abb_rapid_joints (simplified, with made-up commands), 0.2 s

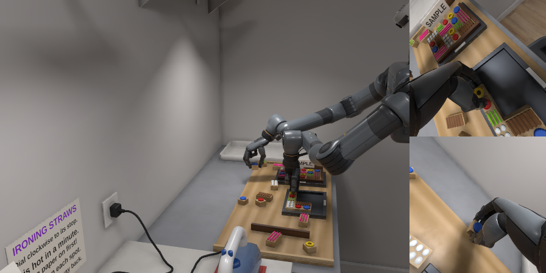R joints 35 49 -52 88 39 -45 33, 657 -217 92, 0 0 -100, 96 27 0, 27, tips 17 25 124, 25 68 125, 6 68 125, -14 43 57. L joints 45 17 -68 89 49 -79 -13, 456 -52 52, -1 48 -88, -5 88 48, 36, tips 17 -21 124, 26 -73 125, 6 -74 125, -13 -42 58. Torso joints 775. Base. Camera 280 1515 709, 33 -91 -26, -94 -33 -3
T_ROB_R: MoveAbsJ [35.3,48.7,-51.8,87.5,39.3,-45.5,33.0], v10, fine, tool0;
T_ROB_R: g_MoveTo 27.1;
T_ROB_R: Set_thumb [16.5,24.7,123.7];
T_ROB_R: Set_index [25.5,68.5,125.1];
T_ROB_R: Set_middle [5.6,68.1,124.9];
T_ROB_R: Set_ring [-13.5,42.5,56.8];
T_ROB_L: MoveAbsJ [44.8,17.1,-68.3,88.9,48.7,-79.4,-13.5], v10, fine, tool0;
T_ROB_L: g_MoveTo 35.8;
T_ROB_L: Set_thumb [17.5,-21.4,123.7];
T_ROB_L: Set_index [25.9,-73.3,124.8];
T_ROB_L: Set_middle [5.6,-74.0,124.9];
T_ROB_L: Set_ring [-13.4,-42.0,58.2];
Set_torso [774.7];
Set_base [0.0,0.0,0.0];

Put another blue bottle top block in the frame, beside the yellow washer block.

T_ROB_R: MoveAbsJ [35.3,48.7,-51.7,87.7,39.4,-45.6,33.0], v10, fine, tool0;
T_ROB_R: g_MoveTo 12.5;
T_ROB_R: Set_thumb [17.6,35.2,121.5];
T_ROB_R: Set_index [25.5,62.7,124.0];
T_ROB_R: Set_middle [5.6,62.3,123.0];
T_ROB_R: Set_ring [-13.3,41.8,57.3];
T_ROB_L: MoveAbsJ [44.6,17.7,-68.2,89.4,48.7,-79.5,-13.7], v20, fine, tool0;
T_ROB_L: g_MoveTo 36.0;
T_ROB_L: Set_thumb [17.6,-21.3,123.7];
T_ROB_L: Set_index [25.7,-73.4,124.8];
T_ROB_L: Set_middle [5.6,-73.4,124.9];
T_ROB_L: Set_ring [-13.5,-41.0,64.2];
Set_base [0.1,0.0,0.0];
